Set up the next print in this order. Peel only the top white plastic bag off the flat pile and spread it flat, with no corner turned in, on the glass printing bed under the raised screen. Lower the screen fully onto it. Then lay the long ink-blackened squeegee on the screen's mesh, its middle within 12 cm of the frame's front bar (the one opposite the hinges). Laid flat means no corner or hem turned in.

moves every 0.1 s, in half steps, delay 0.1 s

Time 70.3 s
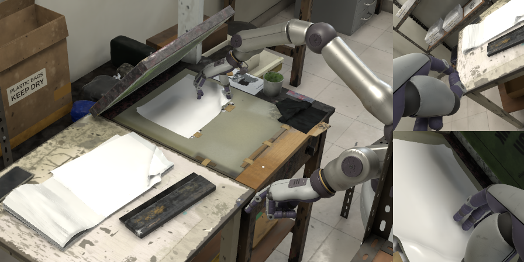C537 R522820736496600501400496508090t509491636i527601639m506594638r483607635 L554762517484598491595512471000t536414604i529376633m505472583r489475577

Rt500501501i501508499m500513500r499510498
Rt501503501i501507499m500513500r499507499
Ri501506499m500513499r499505499
Rt503504501m500513499r500505499
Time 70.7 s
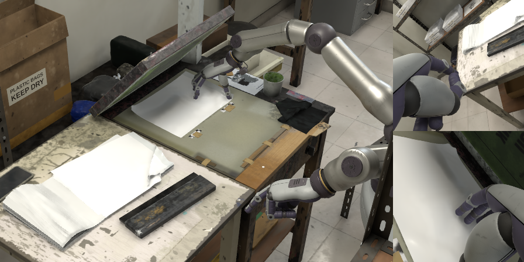C537 R523820736497600501400497508101t509491636i528610638m506606638r482617633 L554762517484598491595512471000t536414604i529376633m505472583r489475577

Rt505504501i500505499m500513498r500504499
Ri500505499m500510499r500504500
Ri501505498
Ri501505498m500503501
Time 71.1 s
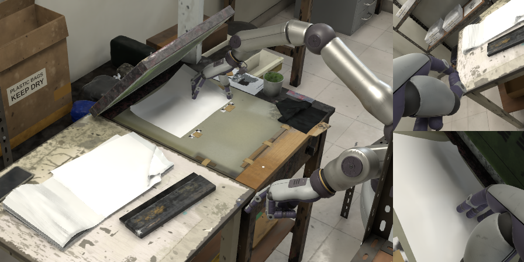C537 R523821736499600501400499508106t510492636i529617637m506619636r482622632 L554762517484598491595512471000t536414604i529376633m505472583r489475577

Rm500503500
hold
Rm500504500
hold
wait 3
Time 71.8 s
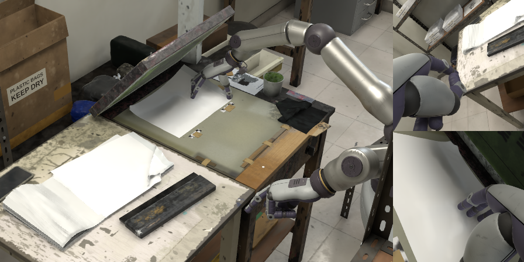C537 R523821736499600501400499508106t511492636i529621635m505622637r482623632 L554762517484598491595512471000t536414604i529376633m505472583r489475577

R499498497
R500480496
R500462496
R504452493
R510452483
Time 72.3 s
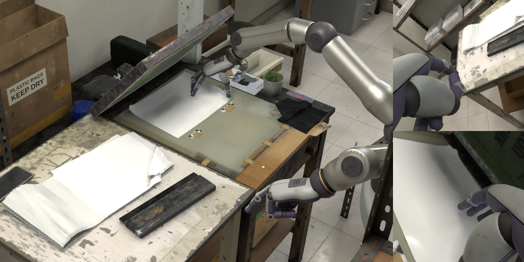C537 R523816736499600500400499508106t513495637i529621635m506624637r482623632 L554762518484598490595512471000t536414604i529376633m506472583r489475577

R516452477
R513470482
hold
hold
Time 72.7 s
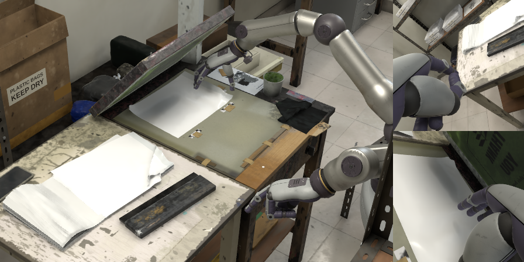C537 R526808732498600500400498508106t514495637i529621635m505624637r482623632 L554762518484598490595512471000t536414604i529376633m506472583r489475577

hold
Rt500500501
Rt515511503i501506497m500503500
Rt548536498i502520489m500516496r499507497
Rt564564480i503528481m500525491r498517491
